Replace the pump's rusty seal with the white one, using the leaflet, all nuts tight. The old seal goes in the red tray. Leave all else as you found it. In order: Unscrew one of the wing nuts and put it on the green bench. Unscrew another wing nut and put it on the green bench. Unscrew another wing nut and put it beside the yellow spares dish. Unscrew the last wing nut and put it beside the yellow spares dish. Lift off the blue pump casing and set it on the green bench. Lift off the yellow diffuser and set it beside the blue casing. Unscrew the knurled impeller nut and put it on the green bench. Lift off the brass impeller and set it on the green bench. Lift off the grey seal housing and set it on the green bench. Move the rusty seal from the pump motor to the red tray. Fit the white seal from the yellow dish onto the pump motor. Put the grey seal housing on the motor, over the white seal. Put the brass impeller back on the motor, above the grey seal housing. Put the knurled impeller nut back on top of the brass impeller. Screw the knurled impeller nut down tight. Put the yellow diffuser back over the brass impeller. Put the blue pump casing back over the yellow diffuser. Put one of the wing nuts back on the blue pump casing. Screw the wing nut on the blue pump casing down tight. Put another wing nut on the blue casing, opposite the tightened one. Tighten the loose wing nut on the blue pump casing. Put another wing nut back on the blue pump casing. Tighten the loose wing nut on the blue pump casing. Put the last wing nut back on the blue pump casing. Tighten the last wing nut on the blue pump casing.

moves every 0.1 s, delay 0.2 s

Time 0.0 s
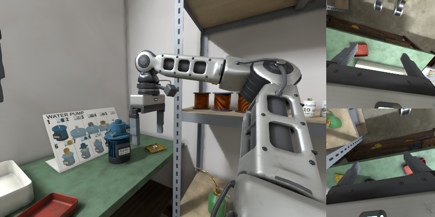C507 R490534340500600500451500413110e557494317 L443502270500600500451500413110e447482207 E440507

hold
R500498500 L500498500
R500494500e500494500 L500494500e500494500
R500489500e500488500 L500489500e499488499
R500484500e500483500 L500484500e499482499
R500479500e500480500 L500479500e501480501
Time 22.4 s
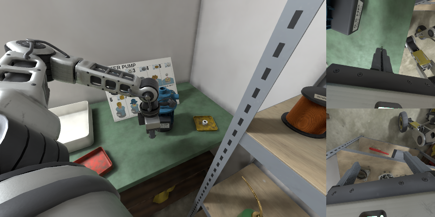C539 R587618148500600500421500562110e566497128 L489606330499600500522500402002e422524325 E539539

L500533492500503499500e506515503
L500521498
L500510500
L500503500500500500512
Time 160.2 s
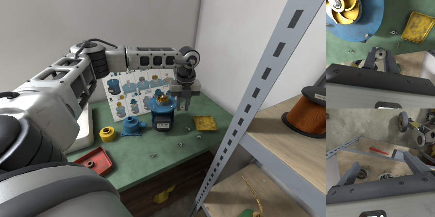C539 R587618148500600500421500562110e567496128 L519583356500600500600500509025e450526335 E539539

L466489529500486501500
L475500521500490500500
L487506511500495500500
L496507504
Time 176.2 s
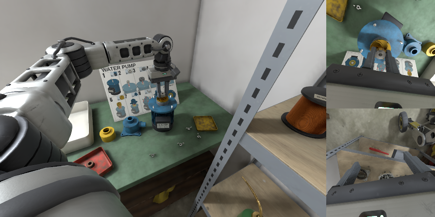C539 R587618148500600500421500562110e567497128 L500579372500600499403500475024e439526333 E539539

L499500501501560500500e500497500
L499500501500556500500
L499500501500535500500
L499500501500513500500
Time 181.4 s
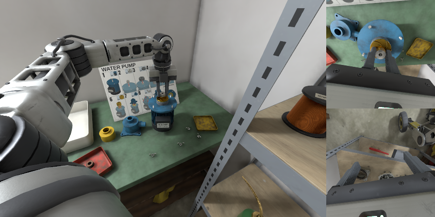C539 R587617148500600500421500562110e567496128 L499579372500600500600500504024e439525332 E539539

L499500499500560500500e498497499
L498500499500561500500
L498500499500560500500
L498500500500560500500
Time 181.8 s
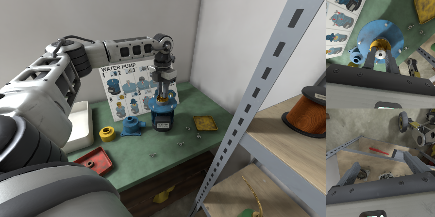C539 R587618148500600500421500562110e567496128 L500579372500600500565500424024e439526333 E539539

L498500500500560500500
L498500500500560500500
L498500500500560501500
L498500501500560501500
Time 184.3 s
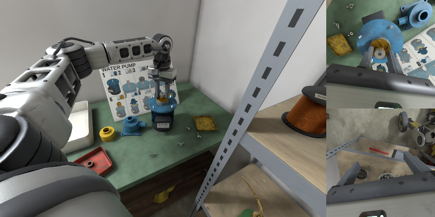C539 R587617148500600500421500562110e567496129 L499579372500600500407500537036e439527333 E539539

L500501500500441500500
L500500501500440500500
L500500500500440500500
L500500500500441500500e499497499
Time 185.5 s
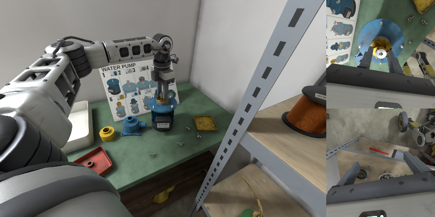C539 R587617148500600500421500562110e567496129 L499579372500600500566500425036e439526333 E539539

L500501500500441500500
L500500500500441500500
L500500500500441500500
L500500500500440500500e501496500
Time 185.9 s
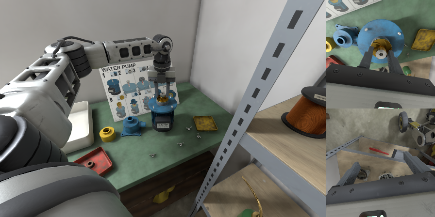C539 R587618148500600500421500562110e567497128 L499580372500600500600500504036e439526333 E539539

L500500500500440500500
L500499500500441500500
L500500500499454500464
L500500500499477500500
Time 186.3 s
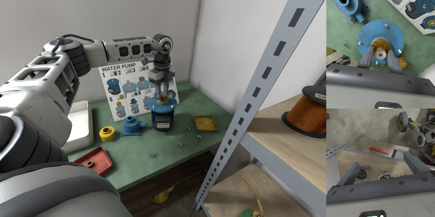C539 R587617148500600500421500562110e567496129 L499579372500600500560500580036e439525332 E539539

hold
hold
L500500500500513500500
L500500500500535500500
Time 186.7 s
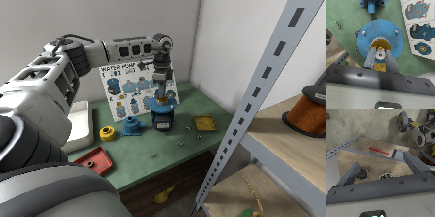C539 R587617148500600500421500562110e567496129 L499579372500600500522500598024e439525333 E539539

L500500500500550500500
L500500500500555500500
L500500499500555500500
L500500499500555500500e500498500
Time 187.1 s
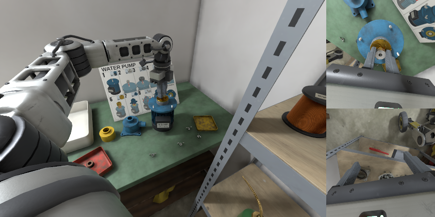C539 R587617148500600500421500562110e567496129 L499579372500600500561500579024e439525333 E539539

L500500499500556500500
L499500499500556500500
L499500499500555500500
L499500499500555500500
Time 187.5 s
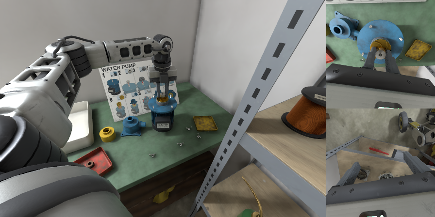C539 R587618148500600500421500562110e567497128 L499580372500600500600500508024e439526333 E539539

L498500499500556500500
L498500499500556500500e498498499
L498500499500555500500
L498500499500555500500
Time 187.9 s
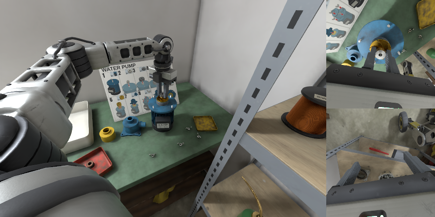C539 R587618148500600500421500562110e567497128 L500580372500600500573500432024e439527333 E539539

L497500500500555500500
L497500500500555501500
L497500500500555501500
L497500500500555501500
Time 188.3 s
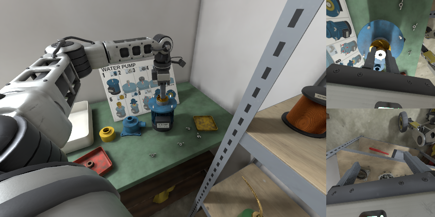C539 R587618148500600500421500562110e567496128 L500580372501600500500500400024e439526333 E539539

L497500501500556500500e500496500
L498500501500556500500
L498500501501555500500
L498500501501555500500
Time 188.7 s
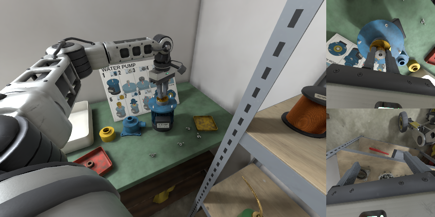C539 R587618148500600500421500562110e567496128 L500580372500600500426500433024e439526333 E539539

L498500501501556500500
L499500500500557501500
L499500499500545501500
L499500500500522500500
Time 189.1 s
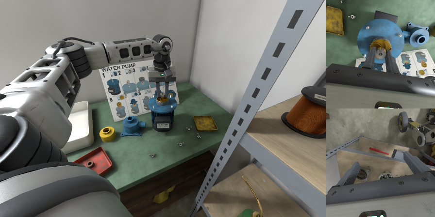C539 R587618148500600500421500562110e567496128 L499580372501600500400501507025e438527333 E539539

L499500500500507500500
hold
hold
L499500500500501500520
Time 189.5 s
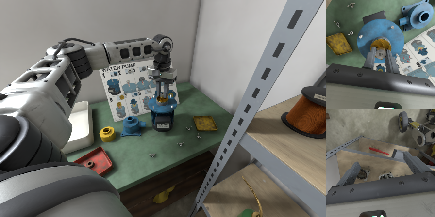C539 R587618148500600500421500562110e567496128 L499580372500600500411500545024e439527333 E539539

hold
hold
L500500500
L500496500
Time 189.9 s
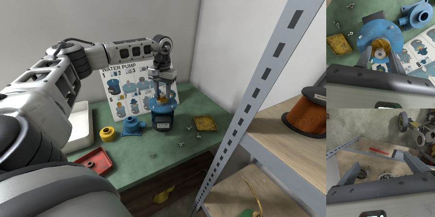C539 R587618148500600500421500562110e567496128 L499580372500600500411500546044e439527333 E539539

L500487500
L494480498500496500500
L485477495500487500500
L470485490500477500500
L455500485500471500500
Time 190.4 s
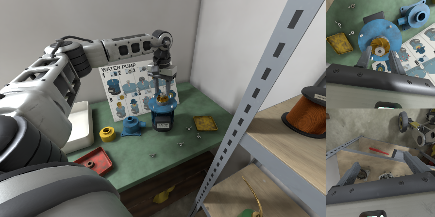C539 R587618148500600500421500562110e567496128 L498575372500600500410500544044e438526332 E539539

L446513483500467500500
L445521482499466500500
L447526482499466500500
L448528483500466500500
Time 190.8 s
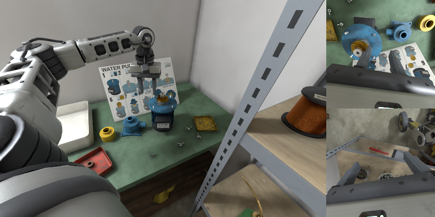C539 R587618148500600500421500562110e567496128 L481574366500600501400500505044e421527325 E539539

L448530483500466501540
L449532483499466500540
Re500499500 L450533484499466500526e472504464
L451534484500466500500
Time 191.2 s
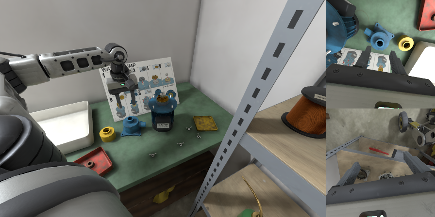C539 R587618148500600500421500562110e567496128 L458586358500600500411500455062e404530310 E539539

L458532486500469500500
L467529489500475501500
L480522493500484500500
L491515497500493500500
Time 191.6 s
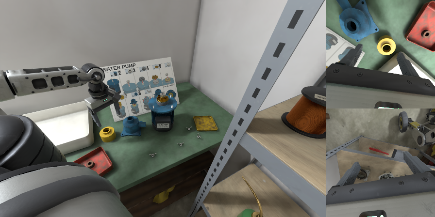C539 R587618148500600500421500562110e567496129 L438600351500600500443500418088e394530296 E539539

L498508500
hold
hold
hold
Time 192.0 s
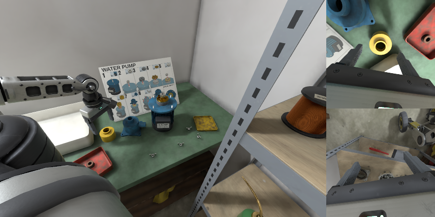C539 R587618148500600500421500562110e567496128 L432607349500600500456500410088e392530293 E539539

L500510500
L501521499
L501528499
L500528500
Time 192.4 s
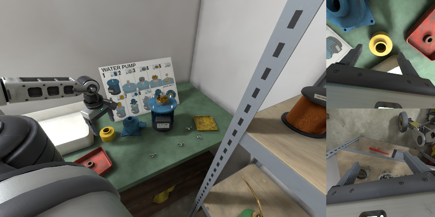C539 R587618148500600500421500562110e567496129 L432611349500600500456500410088e393530294 E539539

L500523500
L499516500
L499508500
hold
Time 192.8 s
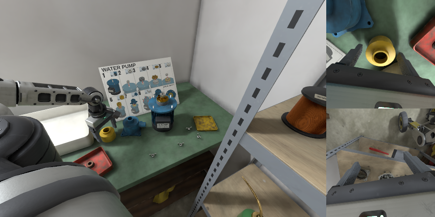C539 R587618148500600500421500562110e567496128 L432621349500600500456500410088e395530298 E539539

hold
L500500500500500500460
L500500500500500500460
L500500500500500500460
L500500500500500500490
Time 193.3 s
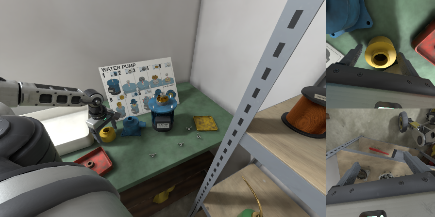C539 R587618148500600500421500562110e567496128 L432623349500600500456500410083e396530299 E539539

L500500500500500500490
L500499500500500500490
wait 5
L500495500
L502488501e498502494
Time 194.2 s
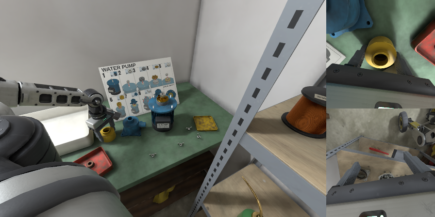C539 R587618148500600500421500562110e567496128 L432622349500600500456500410067e396530299 E539539

L510471503500498500500e496502494
L520455506500497500500e499502498
L532449510500496500500e505501509
L541451514500496500500e513501521
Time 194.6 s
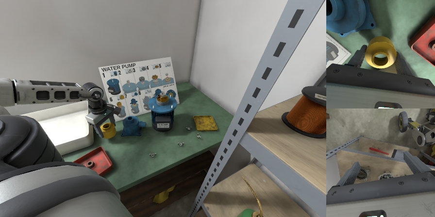C539 R587618148500600500421500562110e567496128 L435613350500600500458500409067e395530297 E539539

L547454516499496500500
L549456516499496500500
L551459516500496500500
L553461517500496500500
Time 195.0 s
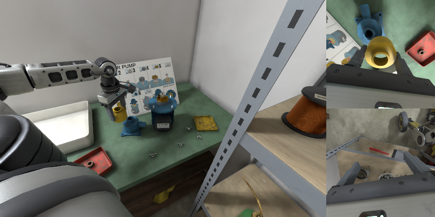C539 R587618148500600500421500562110e567496128 L453592356500600500463500407067e399530305 E539539

L554464518500496500500
L555466519500496500500
L556469519501496500500e550485529
L555474518501496500500e550484523
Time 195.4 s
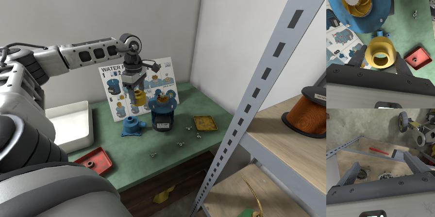C539 R587618148500600500421500562110e567496128 L476576364500600499469499405067e415527321 E539539

L545487514501496500500
L531500510
L515506506500499499500
L505507502
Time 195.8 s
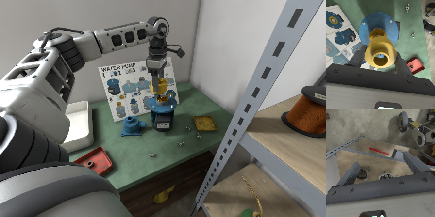C539 R587618148500600500421500562110e567496129 L497567371499600500475500403067e436522331 E539539

hold
hold
L499500500
hold
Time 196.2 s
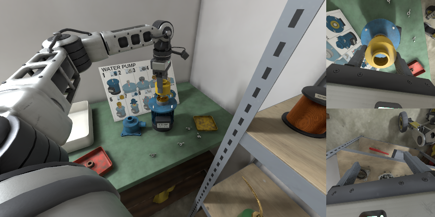C539 R587618148500600500421500562110e567496129 L500569372500600500475500403067e440522333 E539539

L500501500
L500504501
L500509501
L499513501
L499515500
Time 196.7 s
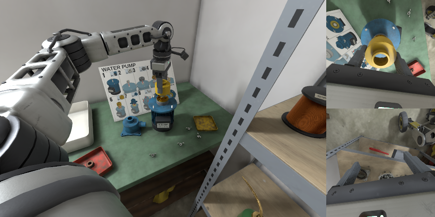C539 R587618148500600500421500562110e567496129 L499570372500600500475500403067e439522333 E539539

L500516500
L500516500
L500514500
L500510500
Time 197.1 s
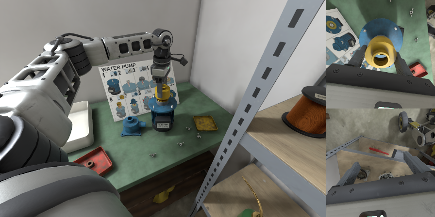C539 R587618148500600500421500562110e567496129 L499576372500600500475500403067e439525333 E539539

L500506500
hold
hold
hold
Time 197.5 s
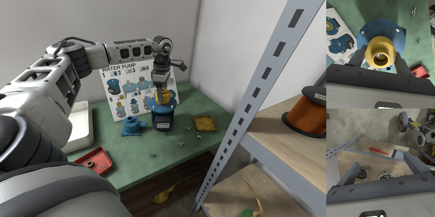C539 R587618148500600500421500562110e567496129 L499581372500600500475500403067e439526333 E539539

L500506500
L500512500
L500510500
L500503500500500500521
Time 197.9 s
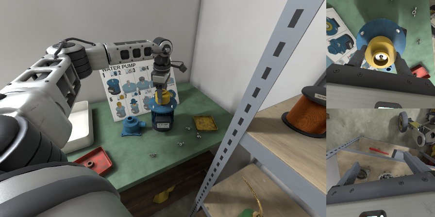C539 R587618148500600500421500562110e567496129 L499583372500600500475500403067e439527333 E539539

hold
L500500500
hold
hold
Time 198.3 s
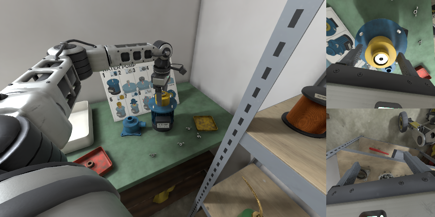C539 R587618148500600500421500562110e567496129 L499585372500600500475500403088e439528333 E539539

hold
L500491500
L500483500
L500477500
L498476499
L490479498500498500500
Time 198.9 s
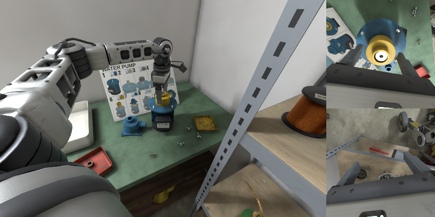C539 R587618148500600500421500562110e567496129 L499581372500600500475500403088e439526333 E539539

L479487495500496500500
L464501492500493500500
L453515490500491500500
L449525489500491500500
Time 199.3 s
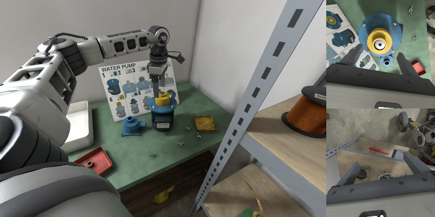C539 R587618148500600500421500562110e567496129 L495573371500600500478500402088e435524331 E539539

L450530488500491500512
L454534489500491500500
L458537491500491501500
L468536493499492501500
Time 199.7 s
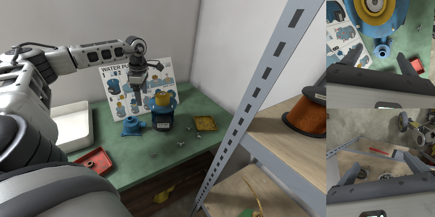C539 R587618148500600500421500562110e567496129 L474582366500600500491500400090e417528322 E539539

L479532495499494500500
L490523497500497500500
L497513499
L500505500
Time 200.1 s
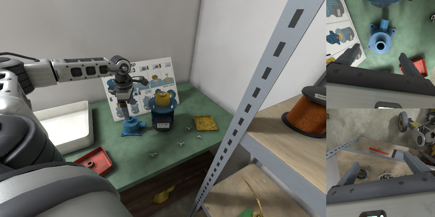C539 R587618148500600500421500562110e567496129 L460597363500600500503500400100e408530315 E539539

hold
hold
L501510500
L501520501
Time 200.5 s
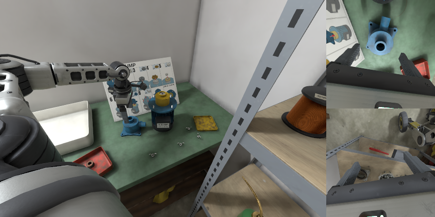C539 R587618148500600500421500562110e567496129 L459601363500600500504500400100e407531314 E539539

L500526501
L500527500
L500528499
L500527500e507502507
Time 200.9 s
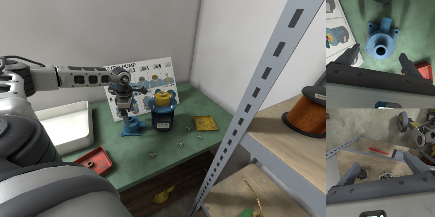C539 R587618148500600500421500562110e567496129 L459608363500600500504500400100e409532316 E539539

L500521500e506500505
L501514500
L500508499
hold
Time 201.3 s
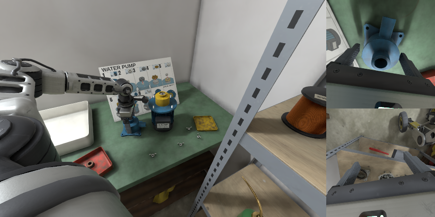C539 R587618148500600500421500562110e567496128 L459619363500600500503500400100e412533318 E539539

hold
L500499500500500500460
L500499501500500500460
L500500501500500500460
